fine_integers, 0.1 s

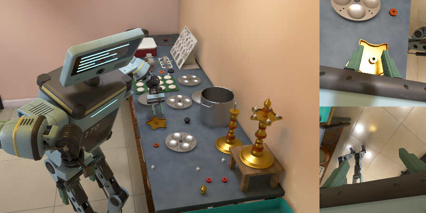R 373 -374 383, 0 0 -100, 0 -100 0, 110. L 97 519 81, 53 -50 -68, -69 -73 -1, 40. Base. Camera 994 -837 1169, -46 71 -54, 84 55 0
37256,-37429,38265,-31404,5,-22,11000,9653,51919,8146,24578,-9891,10712,3991,0,0,0

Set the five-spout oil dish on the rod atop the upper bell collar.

37278,-37421,38261,-31409,5,-16,11000,8119,51735,7154,24506,-10102,10548,3991,-11,10,0
